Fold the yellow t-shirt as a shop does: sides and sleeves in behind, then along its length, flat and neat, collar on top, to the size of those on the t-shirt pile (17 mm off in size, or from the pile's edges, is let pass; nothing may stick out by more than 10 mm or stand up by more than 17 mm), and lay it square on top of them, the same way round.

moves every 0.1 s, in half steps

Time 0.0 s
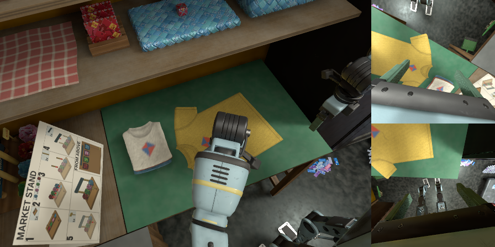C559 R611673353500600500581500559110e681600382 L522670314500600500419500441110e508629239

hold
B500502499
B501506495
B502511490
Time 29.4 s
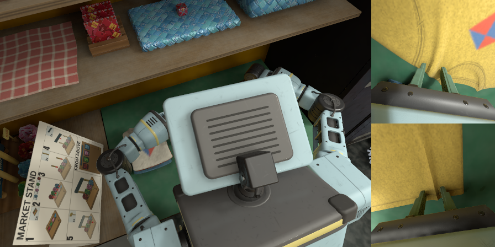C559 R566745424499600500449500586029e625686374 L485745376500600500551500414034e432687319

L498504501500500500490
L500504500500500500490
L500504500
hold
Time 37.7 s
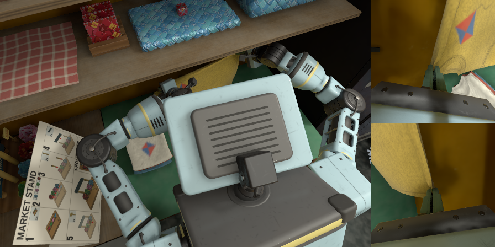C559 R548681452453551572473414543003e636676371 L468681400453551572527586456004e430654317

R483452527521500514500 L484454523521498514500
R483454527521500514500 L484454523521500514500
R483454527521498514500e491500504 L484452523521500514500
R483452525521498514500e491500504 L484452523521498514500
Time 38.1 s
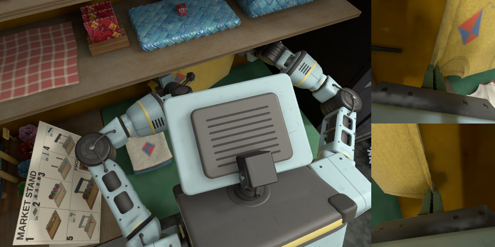C559 R544671458448534578482406529003e633676372 L465670406448534578518594471003e431651317

R486454523522500512500e488500505 L486456521520498511500
R488462522518500511500 L489464518518500511500
R489466518516500510500 L490468516516500510500
R490474514513500507500 L491474512512500509500
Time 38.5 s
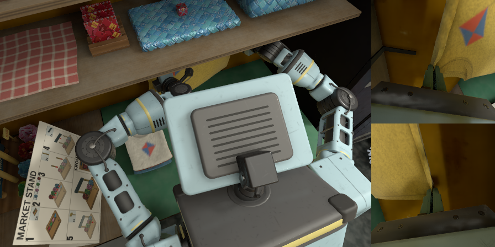C559 R541663462445520581489402517003e631677373 L462662409446520581511598483003e431649317

R493478513511500507500 L493476511511500507500
R496482509509500504500 L494482509509498504500
R497488505505500503500 L497488505505498503500e506486500
R497492503503500503500 L500492502e507480498
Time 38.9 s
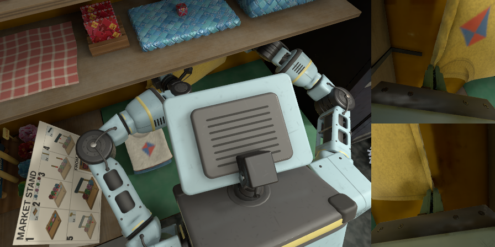C559 R540659464445514582492401512003e629677374 L461659411444514582508599488003e432648317

R500496502 L500496500502500500500
hold
hold
hold
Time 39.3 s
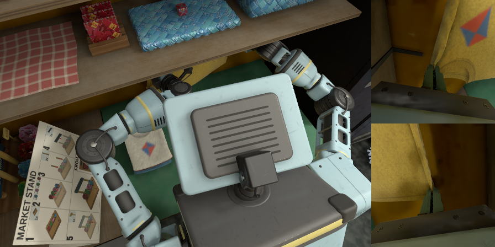C559 R540659464445514582492401511003e628677374 L461659411444514582508599489003e432646316

hold
hold
hold
hold
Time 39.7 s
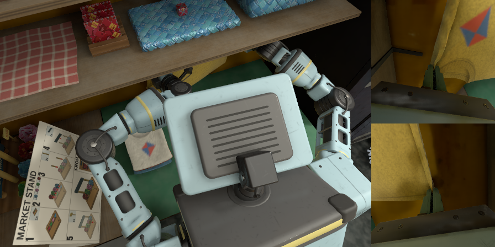C559 R540659464445514582492401512003e629677374 L461659411444514582508599489003e432646316

hold
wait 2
R500502498 L500502498
R503504497 L501504496498500500500
R505506495498500500500 L503506495
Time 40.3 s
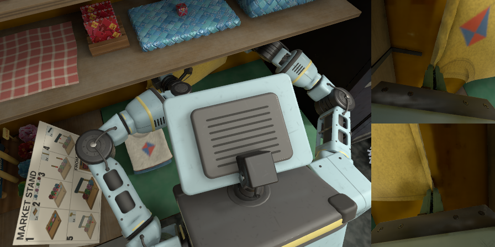C559 R540660463445514582492401512003e629678374 L461659411445515582508599488003e432647316

R506508491497500497500 L506508491499500498500
R507512487497500497500 L509512488497500497500
R510516484497500497500 L510516484495500497500
R513520483495500497500 L513520481495500497500
